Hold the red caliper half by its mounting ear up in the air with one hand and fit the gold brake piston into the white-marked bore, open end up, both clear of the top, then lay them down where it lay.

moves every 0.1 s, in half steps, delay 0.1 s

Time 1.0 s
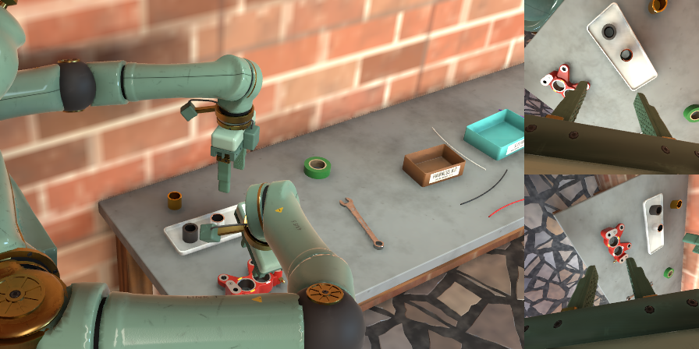C537 R507727489491587548462452579042e523662394 L496732550500600501533499594068e424685550

R496520502539512513500 L512528465502566500500
R498520500537512512500 L514528463502568500500
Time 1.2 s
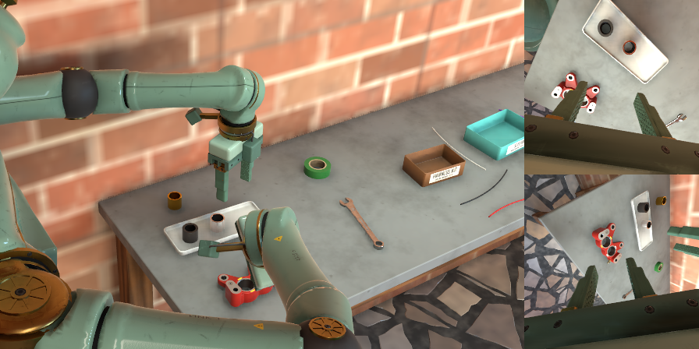C537 R506730490490577563468437571042e523669387 L497736545500600501560499580068e425687548

R498520500539512511500 L514528463502568500500
R498518500539512511500 L514528463500568500500
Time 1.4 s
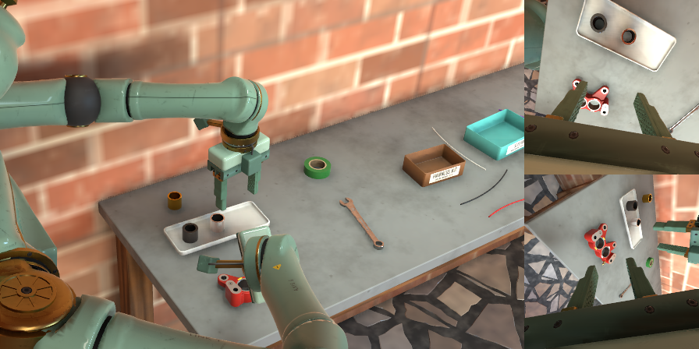C537 R506732490489567573474427563042e522676382 L499740541500600502579499562068e426690546

R498518500539512511500 L514528463500568500500
R498518498539512511500 L512528463502568500500
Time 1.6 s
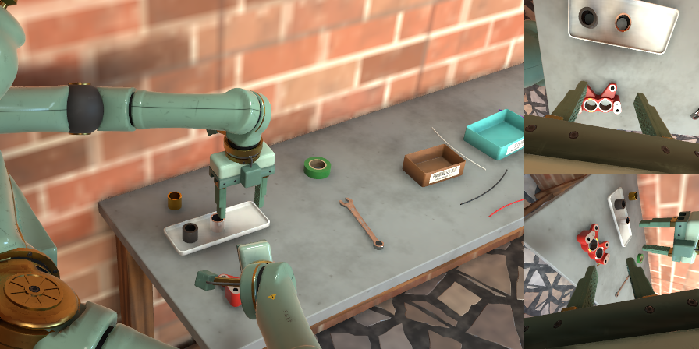C537 R506734490490558581479420556042e519683376 L500742538500600502589499546068e428692543

R498518496539512511500 L514528463502568500500
R500518496539512511500 L514528463500568500500
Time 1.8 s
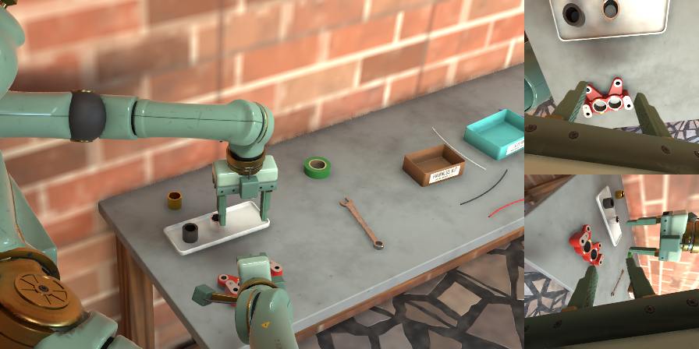C537 R506736490492543590485410542042e516691372 L502746534500600502599499516068e429694541

R500518496537512510500 L514528463500568500500
R500518496537512510500 L512528463500566500500
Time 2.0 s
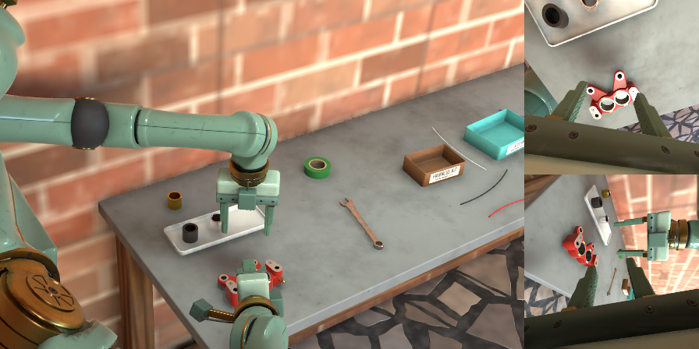C537 R506738489494530595491405529042e510701368 L504749530501600502600500491068e431696538

R500520496539514511500 L512528463502568500500
R503520494539514511500 L514528463502568500500
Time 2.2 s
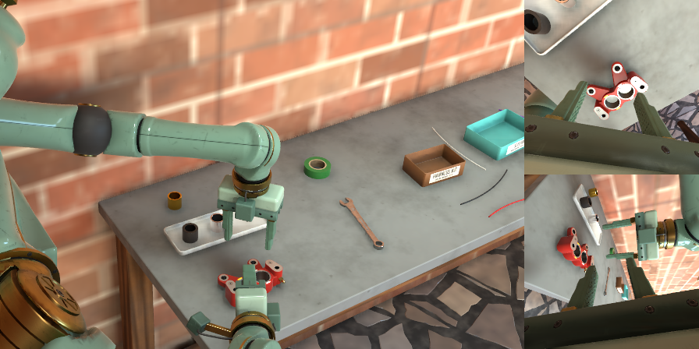C537 R505739489496520598494402520042e504708366 L505751527501600501596500472068e432697535

R501514494527510507500e463540504 L514528463500566500500
R500506498514506504500 L514528463500568500500
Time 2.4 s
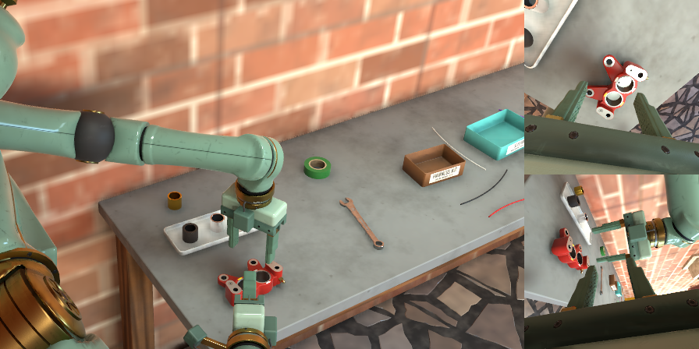C537 R505742488501503600500400503042e498716365 L507755522501600502583500444068e434699532

R500500502504502500500 L509520475500550498500
L504508486500524498500
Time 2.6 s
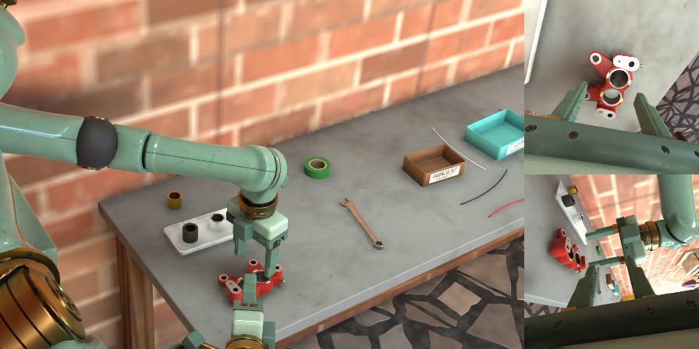C537 R506742488502500600500400500042e496718366 L508757519501600501571500429068e436700529

L500500498
hold
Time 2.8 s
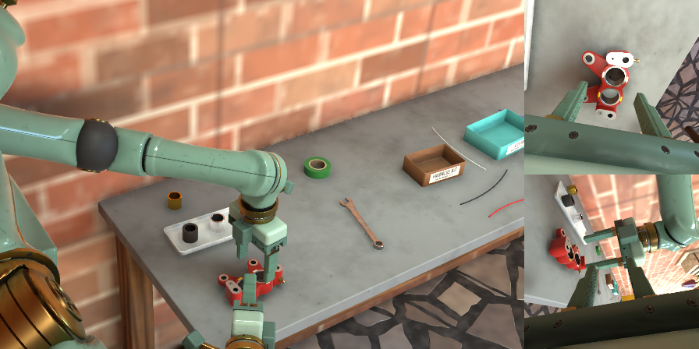C537 R506742488502500600500400500042e496718366 L509759517502600501563500422068e436700528

hold
L496516500
L492540497
